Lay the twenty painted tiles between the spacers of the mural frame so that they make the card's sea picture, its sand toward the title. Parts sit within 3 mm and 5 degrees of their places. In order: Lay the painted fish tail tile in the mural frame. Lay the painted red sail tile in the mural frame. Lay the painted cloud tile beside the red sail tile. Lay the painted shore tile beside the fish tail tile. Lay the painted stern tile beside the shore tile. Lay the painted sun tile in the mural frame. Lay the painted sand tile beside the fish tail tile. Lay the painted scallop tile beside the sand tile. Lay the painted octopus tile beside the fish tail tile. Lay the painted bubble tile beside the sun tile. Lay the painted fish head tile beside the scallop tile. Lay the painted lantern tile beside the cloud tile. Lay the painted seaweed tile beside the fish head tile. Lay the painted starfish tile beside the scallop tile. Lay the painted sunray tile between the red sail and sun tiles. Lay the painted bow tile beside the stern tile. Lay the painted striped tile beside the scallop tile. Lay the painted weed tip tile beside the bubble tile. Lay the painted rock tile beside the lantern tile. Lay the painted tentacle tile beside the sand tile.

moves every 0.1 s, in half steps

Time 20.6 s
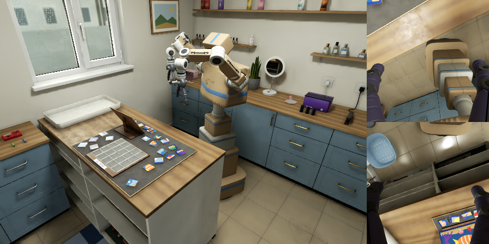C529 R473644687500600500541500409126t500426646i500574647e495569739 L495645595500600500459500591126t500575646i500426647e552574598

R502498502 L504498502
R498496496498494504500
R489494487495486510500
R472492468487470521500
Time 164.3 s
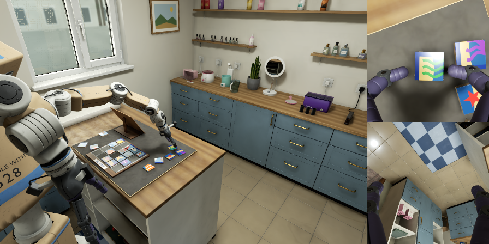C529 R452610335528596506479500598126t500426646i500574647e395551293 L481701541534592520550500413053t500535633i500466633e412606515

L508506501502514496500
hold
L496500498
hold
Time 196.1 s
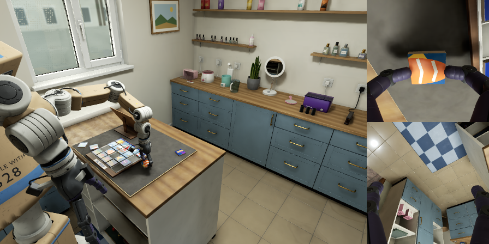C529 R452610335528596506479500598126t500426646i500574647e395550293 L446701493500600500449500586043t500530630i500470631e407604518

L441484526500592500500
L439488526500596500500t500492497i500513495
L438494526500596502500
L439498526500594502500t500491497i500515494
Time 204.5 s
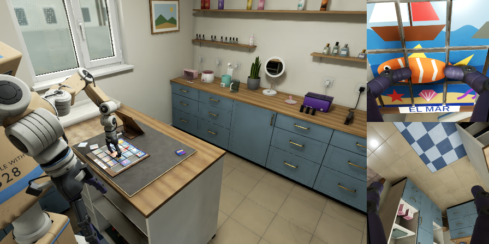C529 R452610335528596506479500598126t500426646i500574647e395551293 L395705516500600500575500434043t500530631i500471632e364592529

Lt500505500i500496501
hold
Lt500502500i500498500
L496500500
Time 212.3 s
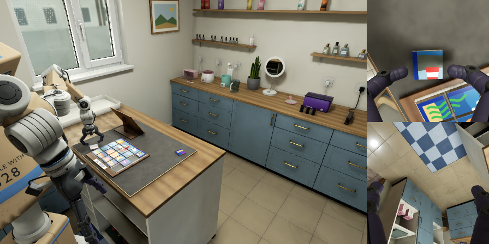C529 R452610335528596506479500598126t500426646i500574647e395551294 L354701542490598518588500547053t500534633i500465634e335585520

hold
hold
L496514498
L496526498
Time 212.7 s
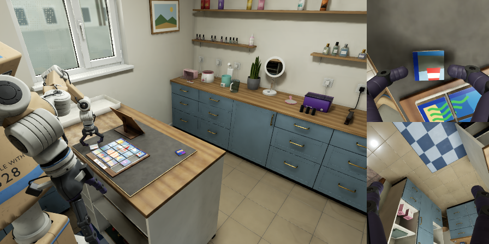C529 R452610335528596506479500598126t500426646i500574647e395551293 L353703542490598519588500547053t500534633i500465634e335586520

L498530498
L498526498
L500518498
L498512498t500494497i500505497
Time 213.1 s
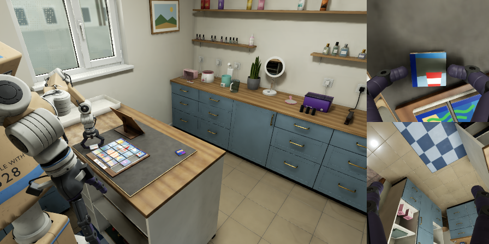C529 R452610335528596506479500598126t500426646i500574647e395551293 L353708542490598519588500547052t500534633i500465634e336590521

hold
Lt500496498i500505498
Lt500503502i500499500
Lt500501501i500505499
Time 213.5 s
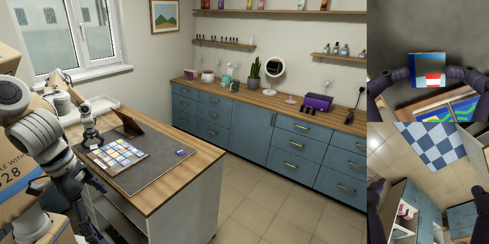C529 R452610335528596506479500598126t500426646i500574647e395551293 L353708542490598519588500547046t500532631i500469631e336591521

L498500498t500499500
L498496498i500505498
L498486500t500496498i500505498
L500480498500498500500
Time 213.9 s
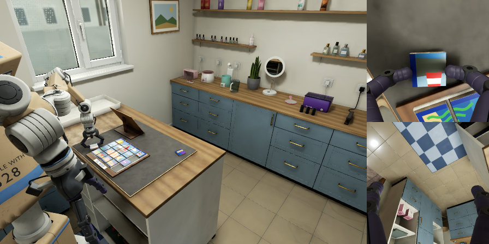C529 R452610335528596506479500598126t500426646i500574647e395551293 L353706542490598519588500547043t500531631i500471631e336589521

L513474491500488500500t500496498i500505498
L535474482500472498500t500493497i500508497
L570476468500446500500i500509497e543500519
L599480454500422500500t500492497i500510496e576518531
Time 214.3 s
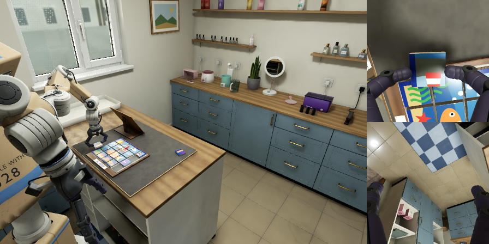C529 R452610335528596506479500598126t500426646i500574647e395551294 L365700536486598515570500571043t500530631i500471631e341587523

L611484447500412500500i500512496e592530532
L615488445500408500500e600532526
L613494447500408500500t500491497i500513495e601532518
L611500447498408500500e597530510
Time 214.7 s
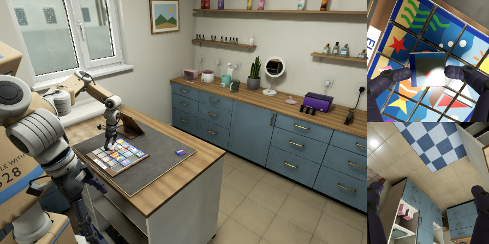C529 R453611335528596506479500598126t500426646i500574647e395551293 L390698525480598502509500600043t500530631i500471631e362594529

L611500447498410500500t500490496i500515494
L611502447500410500500
L615506445500408500500t500489495i500517493
L611510447500412500500
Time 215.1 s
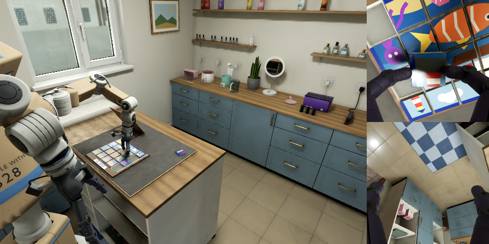C529 R452610335528596506479500598126t500426646i500574647e395551293 L415698513482598489446500584043t500530631i500471631e383598528

L580514461500434498500t500488495i500518492
L549516477500458498500t500487495i500519492
L519512491500480498500
L504506496t500486494i500521491
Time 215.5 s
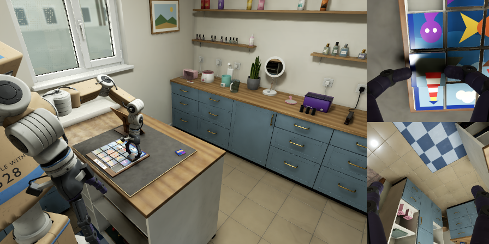C529 R452610335528596506479500598126t500426646i500574647e395551293 L425701508486598484425500566042t500530631i500471631e392600525

hold
Lt500485494i500522490
Lt500485493i500523489
hold
L496500500t500484492i500525488
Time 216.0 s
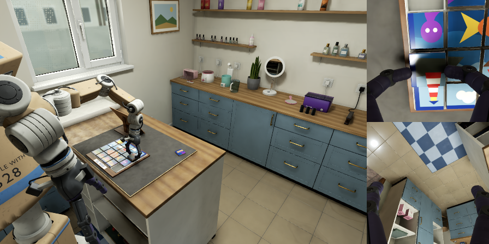C529 R452610335528596506479500598126t500426646i500574647e395551293 L425701508486598484425500566042t500530631i500471631e392600526

Lt500487494i500520491
Lt500490496i500516494
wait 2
L500508500
L502514500500498500500
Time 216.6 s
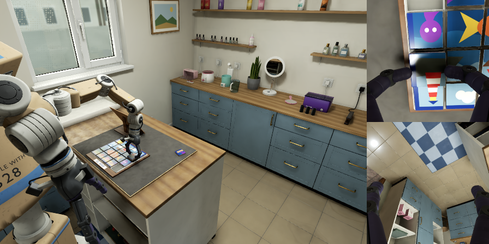C529 R452610335528596506479500598126t500426646i500574647e395551293 L425702509486598484425500566042t500530631i500471631e392600525

L500514500
L498512498
L498510498
L500506498t500492497i500512496
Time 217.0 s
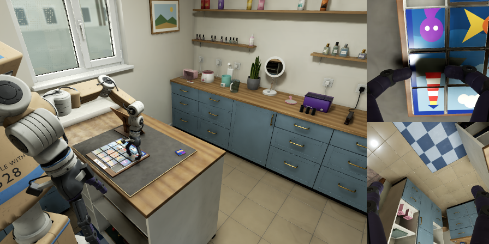C529 R452610335528596506479500598126t500426646i500574647e395551293 L425704509486598484425500566042t500530631i500471631e394600525

Lt500497499i500504499
L498502498t500501500i500499500
Lt500503500i500497500
Lt500504500i500496502
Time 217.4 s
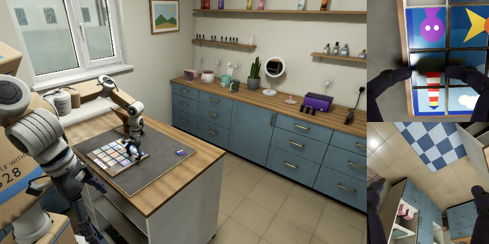C529 R452610335528596506479500598126t500426646i500574647e395551293 L425704509487598484425500566044t500531631i500470631e394601525

Li500497500
Lt500501500
L498496500
L500490500500502500500t500501501i500498502
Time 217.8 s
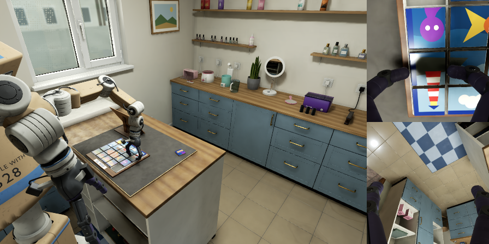C529 R452610335528596506479500598126t500426646i500574647e395551293 L425704509487598484425500566050t500534631i500467631e394600525

L506484500500514500500t500501502
L518480503500530500500
L535478510500556502500
L549478513500582502500e570496470
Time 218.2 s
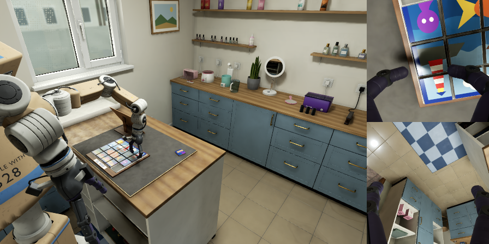C529 R452610335528596506479500598126t500426646i500574647e395551293 L429700510483598487442500581053t500535633i500466633e398600523

L551476513502596500500e562488466
L547476515504598496500e546484473
L543482515504598498500
L543488515504596500500
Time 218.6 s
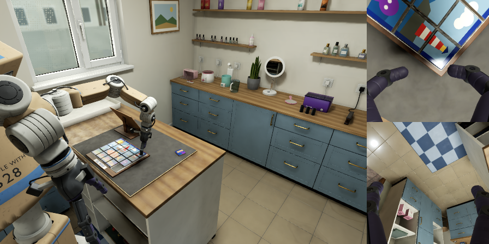C529 R452610335528596506479500598126t500426646i500574647e395551293 L440695514480598503511499599053t500535633i500466633e410598517

L545492515502594500500
L549496517504596502500
L553498517506594502500
L555498515508592503500
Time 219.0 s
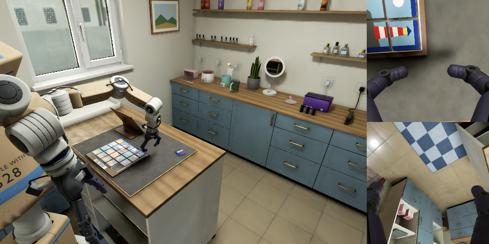C529 R452610335528596506479500598126t500426646i500574647e395551293 L452694519486598517574498568053t500535633i500466633e417597512

L557500514508590503500
L561504516510592501500
L565506516510592499500e509512489
L569508518512592499500e504518494
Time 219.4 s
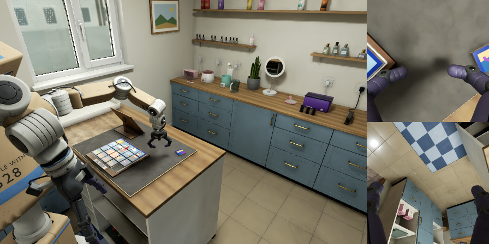C529 R452610335528596506479500598126t500426646i500574647e395550293 L466694522500596529600498507053t500535633i500466633e421598508

L571510518512590499500e505512492
L577510515512590497500e507512492
L583516515512590495500
L583524517512586493500
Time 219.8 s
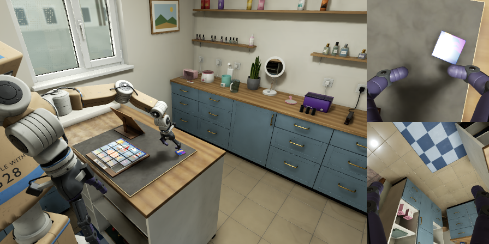C529 R452610335528596506479500598126t500426646i500574647e395550293 L484697527521593529581500442053t500535633i500466633e423602505

L563524512508564494500
L541522507504540494500
L518514503502520496500
hold
